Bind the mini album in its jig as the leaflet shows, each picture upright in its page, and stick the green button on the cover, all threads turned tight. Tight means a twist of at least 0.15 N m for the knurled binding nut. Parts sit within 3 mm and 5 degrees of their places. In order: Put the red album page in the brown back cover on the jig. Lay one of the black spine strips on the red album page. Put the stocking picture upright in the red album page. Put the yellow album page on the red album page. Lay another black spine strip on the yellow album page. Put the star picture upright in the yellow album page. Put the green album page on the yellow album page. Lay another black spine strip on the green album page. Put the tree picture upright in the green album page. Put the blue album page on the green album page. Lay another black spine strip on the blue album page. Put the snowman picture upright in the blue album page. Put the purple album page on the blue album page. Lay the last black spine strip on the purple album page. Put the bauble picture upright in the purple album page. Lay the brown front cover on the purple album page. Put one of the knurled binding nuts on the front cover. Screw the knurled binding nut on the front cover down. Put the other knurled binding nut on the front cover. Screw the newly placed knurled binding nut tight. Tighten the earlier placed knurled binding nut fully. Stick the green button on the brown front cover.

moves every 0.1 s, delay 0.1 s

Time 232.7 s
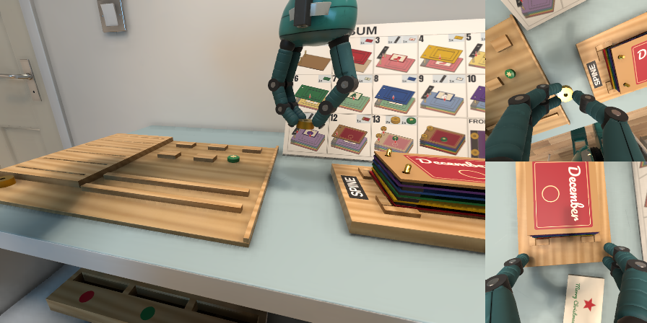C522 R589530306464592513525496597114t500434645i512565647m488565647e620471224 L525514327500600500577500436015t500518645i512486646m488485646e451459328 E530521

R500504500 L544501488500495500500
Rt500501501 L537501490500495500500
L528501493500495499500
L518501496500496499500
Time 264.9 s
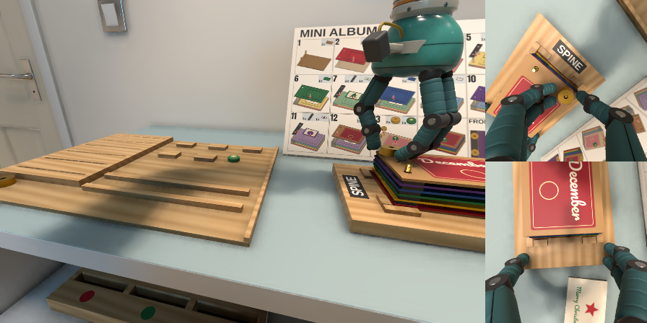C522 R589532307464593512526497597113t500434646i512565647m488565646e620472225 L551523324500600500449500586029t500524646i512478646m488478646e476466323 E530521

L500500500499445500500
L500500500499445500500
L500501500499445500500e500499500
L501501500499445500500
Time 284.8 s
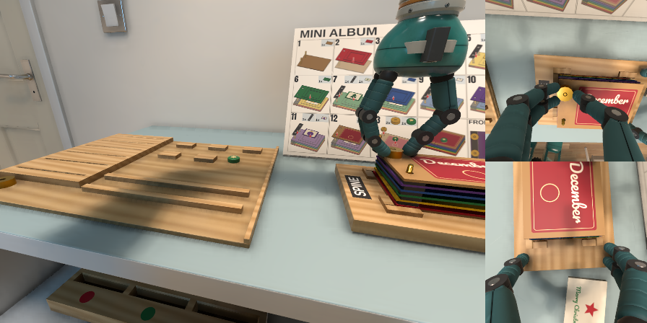C522 R589532307464593512526497596114t500434645i512565647m488565646e620473225 L552523324500600500596500473018t500518646i512482648m488484648e478466322 E530521

Lt500496498i500505498m500503498
Li500506498
Rt500501501 L500501500500503500500e499496501
L500500500500523500500t500495499i500504499e499496501
L500500500501543500500
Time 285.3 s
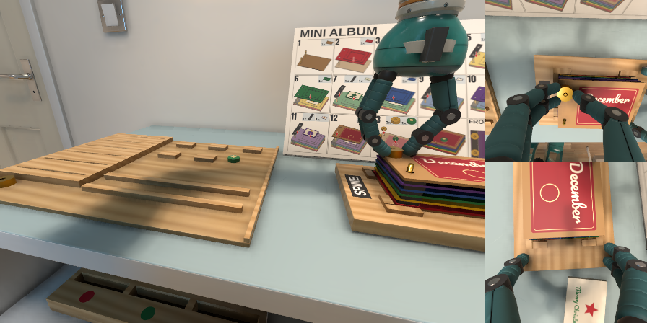C522 R589532307464593512526497597114t500434646i512565647m488565646e620473225 L552523324500600500592500460017t500518645i512483647m488485646e478465322 E530521

L500500500501552500500
L500500500501554500500
L500500500501555500500t500495498i500505498
Rt500501500 L500500500501555500500t500494498i500506498m500503499e500498500
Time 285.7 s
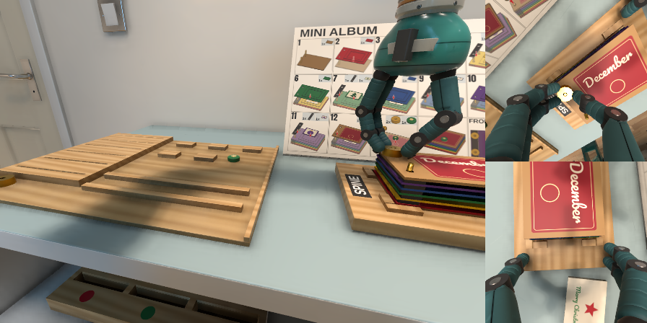C522 R589531307464593512526497597114t500434646i512565647m488565646e620472225 L552523324500600500535500406017t500518646i512483647m488485646e478466322 E530521

L500500500501555500500
L500500500501555500500m500504499
L500500500501554501500
L501500500501554501500e501498499
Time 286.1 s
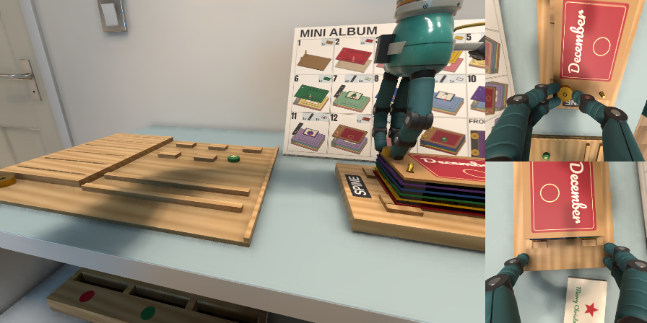C522 R589532307464593512526497597114t500434646i512565647m488565646e620472225 L552523324500600500455500411016t500517645i512483647m488485646e478466322 E530521

L501500500501555500500
L500500501501555500500
L500500501501555500500
L500501500501555500500e500499500
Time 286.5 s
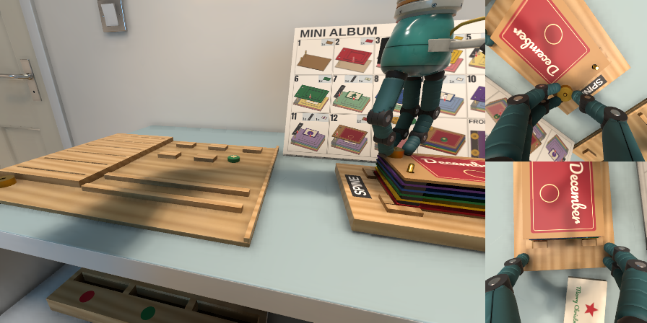C522 R589532307464593512526497596114t500434646i512565647m488565646e620473225 L552523324501600500404501473015t500517645i512484647m488486646e477466322 E530521

L500501500501555501500
L500500500501554501500
L501501500500554500500
L501501500500555500500
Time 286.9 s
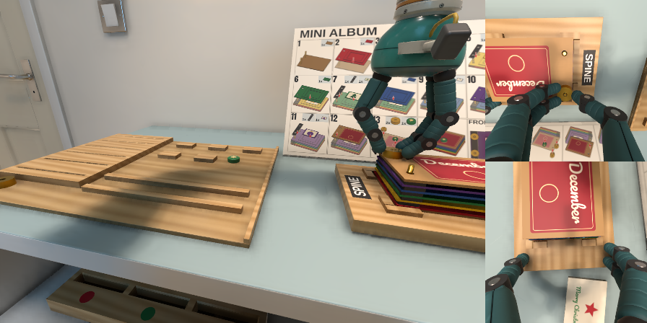C522 R589532307464593512526497596114t500434645i512565647m488565646e620473225 L552523325500600500414500552015t500517645i512484647m488486646e478466322 E530521

L500500500501555500500e500498500
L500500500502555500500
Rm500500501 L500500500501555500500
L500501500501551501500t500497499i500503499m500501500
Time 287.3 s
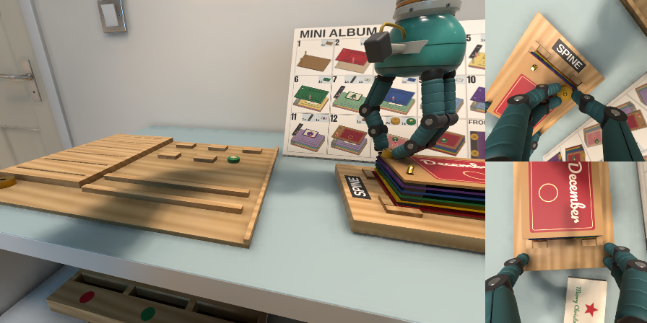C522 R589532307464593512526497596114t500434645i512565647m488565646e619473225 L552523325501600500480500598015t500517645i512484647m488486646e477466322 E530521

L500501500501532501500t500496499
Rm500499500 Lt500496498i500504499
L500501500t500495498m500502500
L500501500500500500500t500494498m500502499
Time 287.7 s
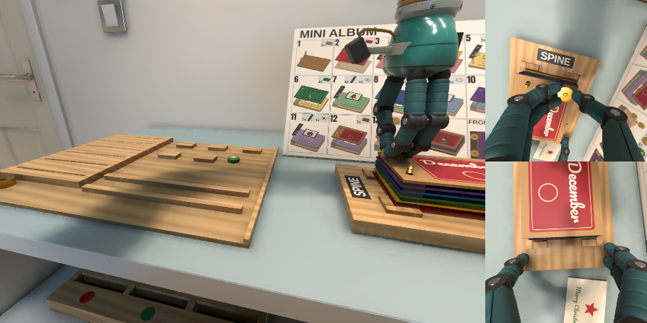C522 R589532307464593512526497596114t500434645i512565647m488565647e619473225 L552523325500600500508500600015t500517645i512485647m488486646e478467322 E530521

L500501500500501500500t500492497i500505498m500504499
L500501500500506500500t500486494i500511496m500509497
L500501500500514500500t500478490i500516493m500514494
Rm500499500 L500501500500530500500i500516493m500514494e499497501
L500501500501545500500t500479490m500514494
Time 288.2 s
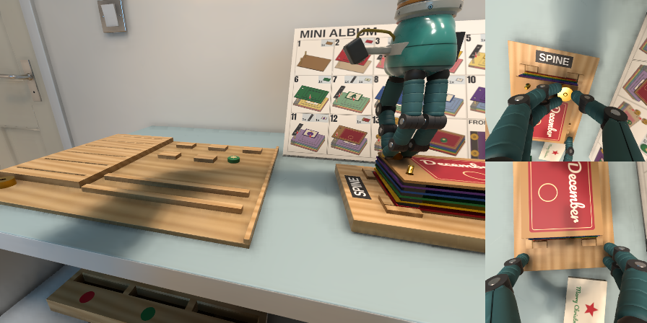C522 R589532307464593512526497596114t500434645i512565647m488565647e620473225 L552523324500600500519500598012t500516645i512486646m488487646e478467322 E530521

L500503500501552500500t500488494i500512495
L500503500501554501500t500487494i500513495
L500503500501554501500t500486493i500514495m500513495
L500503501501551501500e500499500
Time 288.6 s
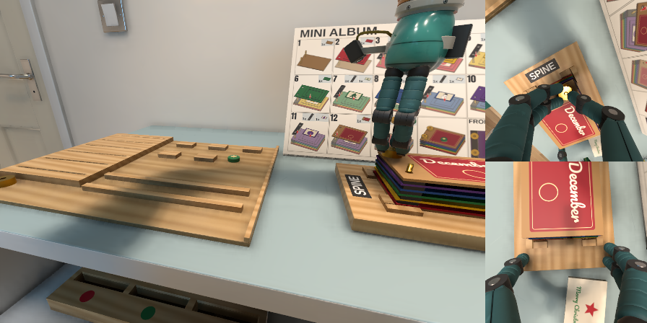C522 R589532307464593512526497596113t500434645i512565647m488565646e620473225 L552522324500600501585499553005t500511643i512488645m488489645e478466322 E530521

L500503501500535500500t500485492i500514494m500514494
L501503501500517500500
hold
L501503501500502500500
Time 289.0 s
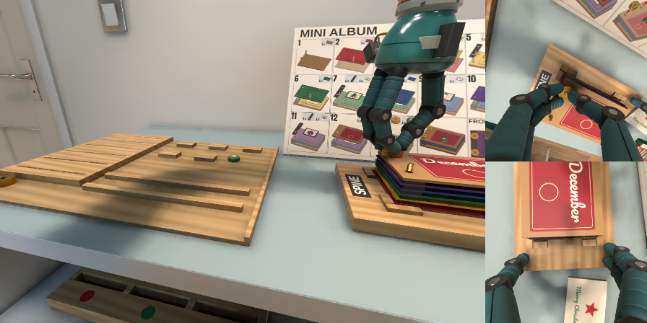C522 R589532307464593512526497597113t500434645i512565647m488565646e620473225 L552522324500600500599500513005t500511643i512488646m488489645e478465322 E530521

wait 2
Lt500487494i500512495m500511495
Lt500497498i500503498m500502498
Lt500510502i500492501m500491501
Lt500514502i500488501m500487501
Lt500517503i500487501m500486502
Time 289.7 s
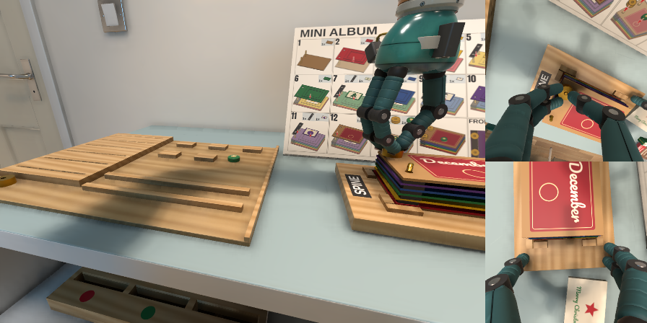C522 R589532307464593512526497597113t500434645i512565647m488565646e620472225 L552522324500600500599500512010t500512642i512485646m488486645e478465322 E530521

Lt500517504i500492501m500492501
Lt500507501i500498500m500497500
Rm500501500 Lt500499500
L500497500
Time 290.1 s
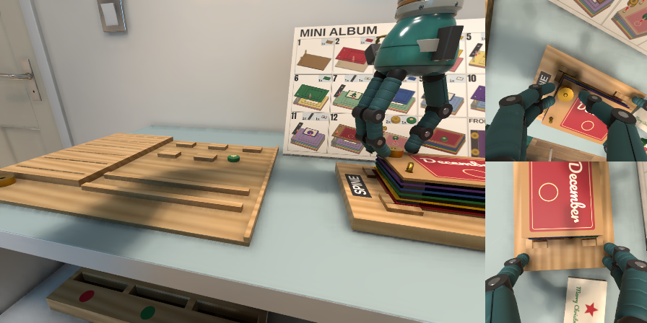C522 R589531307464593512526497597113t500434645i512565647m488565646e620472225 L552523324500600500599500512036t500528646i512475647m488476647e478466322 E530521

L500494500
L500493500500488500500
L500497500499466500500
L497494500499460500500
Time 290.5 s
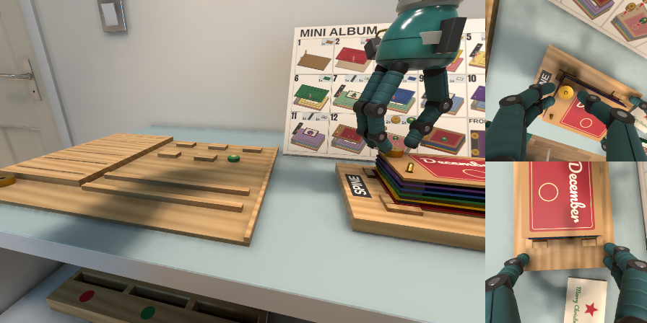C522 R589531307464593512526497596114t500434645i512565647m488566646e620472225 L552521324500600500597499526033t500526645i512476647m488476646e478465322 E530521

L491486500500474500500e492490503
Rm500499500 L480482500500485500500e481487506
L466486501499485500500e467491511
L457493501499483500500
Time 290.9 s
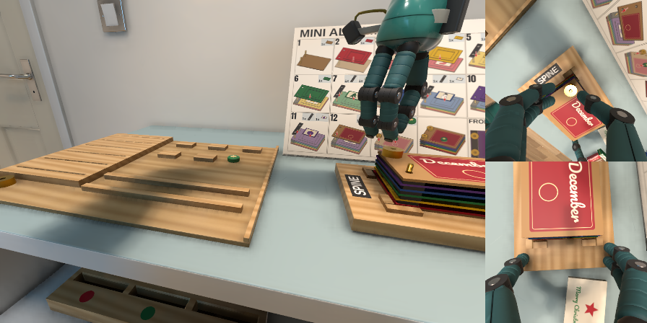C522 R589532307464593512526497596114t500434645i512565647m488565646e620472225 L548516324501600501581499558033t500526645i512476647m488476646e473462324 E530521

L453498502500482500500
L453498501500482500500
L452501501499482501500
L452502501499482501500
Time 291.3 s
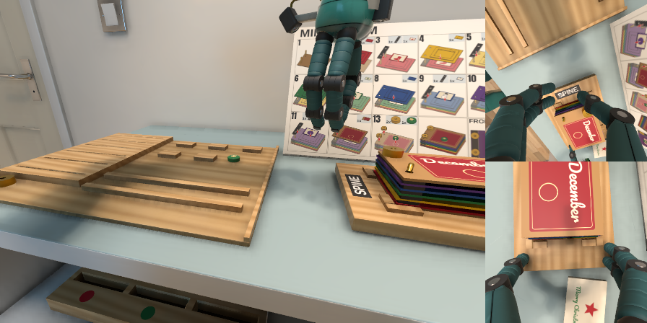C522 R589532307464593512526497596114t500434645i512565647m488565646e620472225 L527513324501600501563498578033t500526645i512476647m488476646e453460329 E530521

L453502502499482500500e453494497
L453502501499482500500
L452501501499482501500
L452502501499482501500
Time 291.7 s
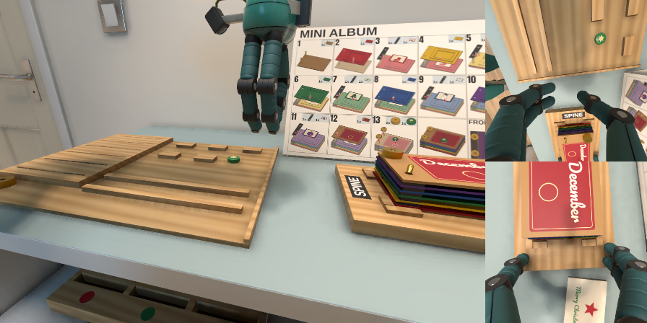C522 R589532307464593512526497596114t500434645i512565647m488565646e620473225 L506514325501600501539499592033t500526645i512476647m488476646e432459327 E530521

L452501502499482500500
L452502501500482500500
L452502501500482501500
L453501501499482501500
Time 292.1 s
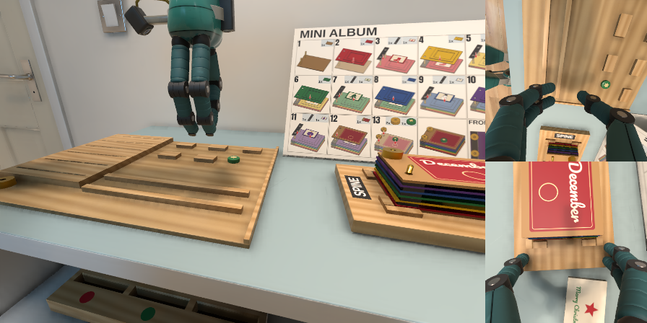C522 R589532307464593512526497596114t500434645i512565647m488565646e619473225 L482515325501600501509499600033t500525645i512476647m488476646e406455318 E530521

L452501501499482500500
L452502502500482500500
L452502501500482500500
L452501501500482500500
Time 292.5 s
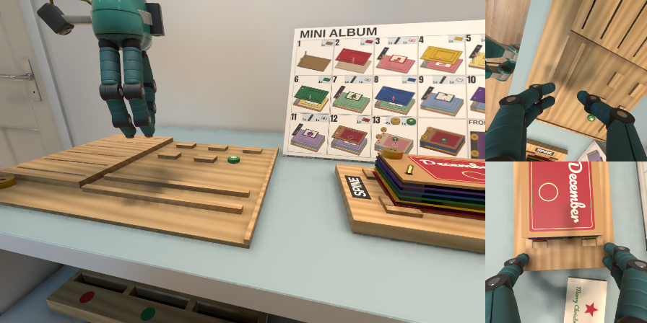C522 R589532307464593512526497596114t500434645i512565647m488565646e620473225 L464515325501600500484500599033t500525645i512476647m488476646e392450307 E530521

L452501501499482501500
L452502501499482501500
L452502502500482500500e481485459
L452501501500482500500
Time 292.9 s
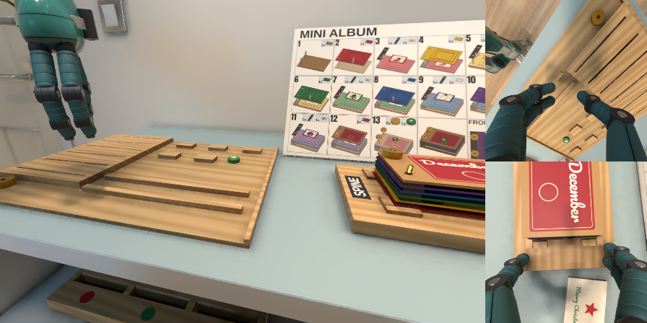C522 R589532307464593512526497596114t500434645i512565647m488565646e620473225 L440516325500600500454500589033t500525645i512476647m488476646e378440284 E530521

L452502501500482500500
L452505501500482501500
L454507501500482500500
L462512501500483500500
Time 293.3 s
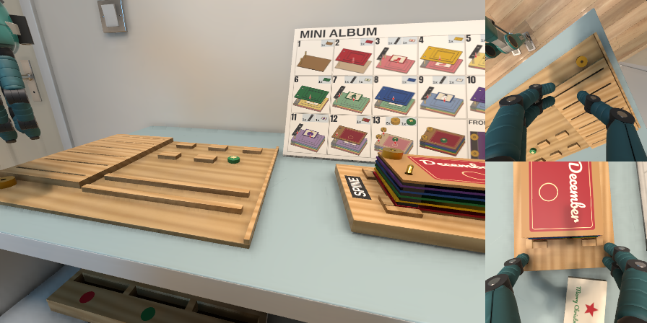C522 R589532307464593512526497596114t500434645i512565647m488565646e620473225 L419518325500600500432500573033t500526645i512476647m488476646e374434269 E530521

L474517501500482500500
L486518501500484500500
L495514501500488500500
Rt500502501 L499509500500492501500
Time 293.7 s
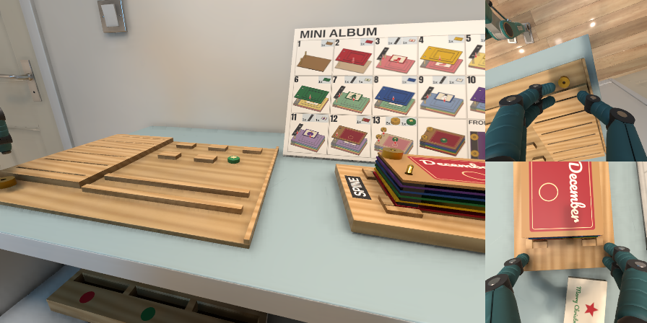C522 R589532307464593512526497596114t500434645i512565647m488565646e619473225 L409524325501600501417500556033t500526645i512476647m488476646e375433267 E530521

hold
hold
L501500500
hold
hold
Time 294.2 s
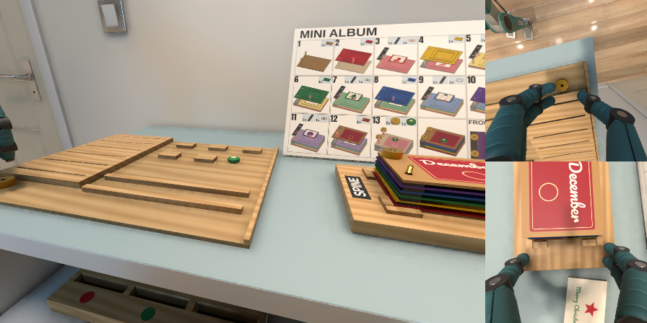C522 R589532307464593512526497596113t500434646i512565647m488565646e619473225 L409526325500600501413500550033t500525645i512476647m488476646e375433268 E530521

hold
L501504500
Rt500501500 L503510500499501500500
L504517499
L504522499500501500500
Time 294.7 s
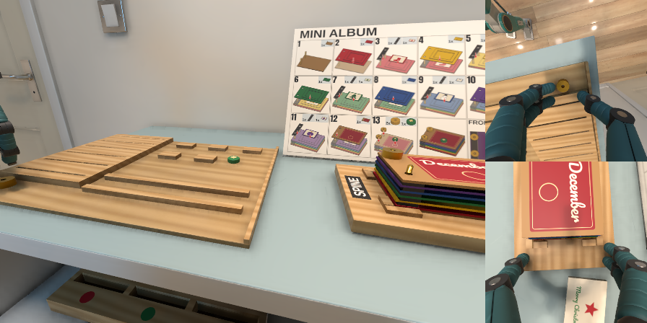C522 R589532307464593512526497596113t500434646i512565647m488565646e619473225 L410529325500600500414500550033t500525645i512476647m488476646e375434271 E530521

L502519499
L501512500
L500506500
hold
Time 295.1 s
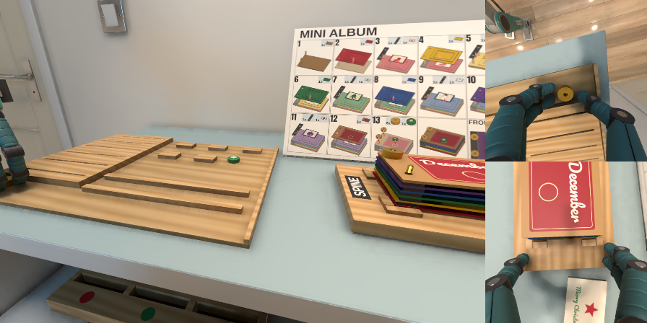C522 R589532307464593512526497596114t500434645i512565647m488565646e619473225 L410536325500600500414500551033t500526645i512476646m488476646e376435274 E530521

hold
Lt500495500i500504500m500504500
hold
Rt500501501 Lt500495500m500504500
Lt500495500i500504500m500504500
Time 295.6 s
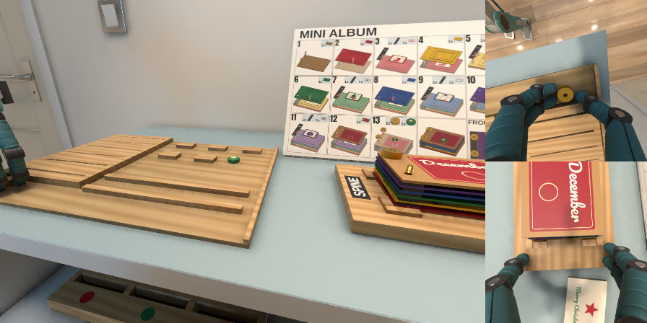C522 R589532307464593512526497596113t500434645i512565647m488565646e619473225 L410536325500600500414500551026t500522646i512479646m488479646e376435274 E530521

Lt500495500i500504501m500504501
Lt500495500m500504501
Lt500494500i500504500m500505500
Lt500499500i500505500m500502500
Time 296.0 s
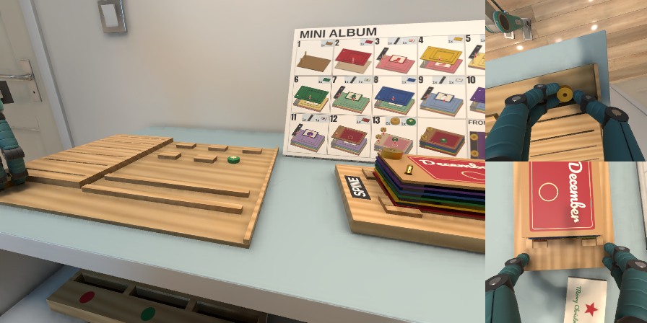C522 R589532307464593512526497596113t500434646i512565647m488565646e619473225 L410535325500600500414500551019t500518646i512482647m488483647e376435274 E530521

Rt500501500 Li500505500m500501500
Lt500496499i500502500m500504499
Lt500492497i500503498m500505498
hold
L500500500i500504499
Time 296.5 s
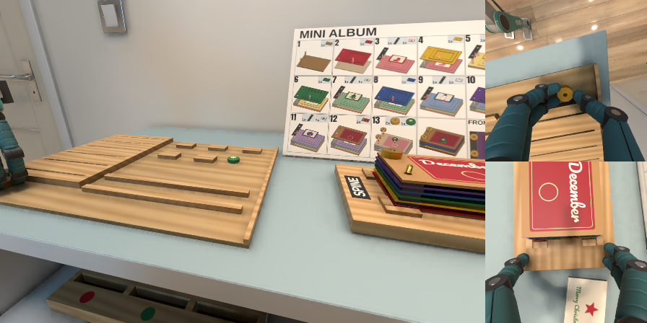C522 R589532307464593512526497596113t500434646i512565647m488565646e619473225 L410535325500600500414500551017t500518646i512484646m488484647e376435274 E530521

L500495500m500505499
L500485500e497500490
Rm500501501 L500474500
L505466499500498500500
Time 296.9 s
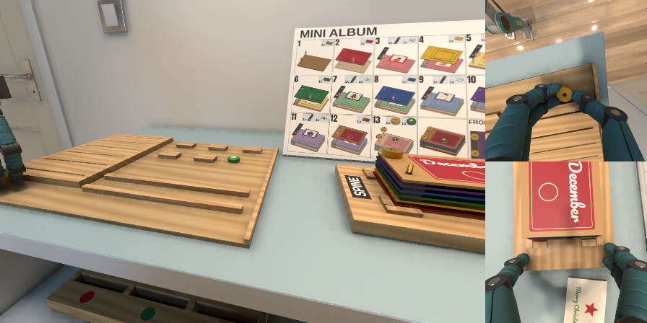C522 R589532307464593512526497596114t500434645i512565647m488565646e620473225 L410531324500600500414500551017t500517645i512483647m488483647e375435270 E530521

L513460498500494500500
Rt500501500 L526465497500489500500
Rm500499500 L540476495499485499500
L548488494499482499500
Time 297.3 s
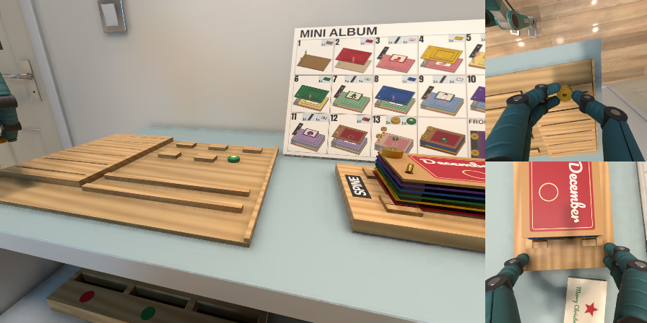C522 R589532307465593513526497596114t500434645i512565647m488566647e620473225 L418516324500600501408499540017t500517645i512483647m488483647e375433270 E530521

L551495494500481499500
Rt500501501 L551499493500481499500
Rm500499500 L552500493499481499500
Rm500499499 L552501493499480499500
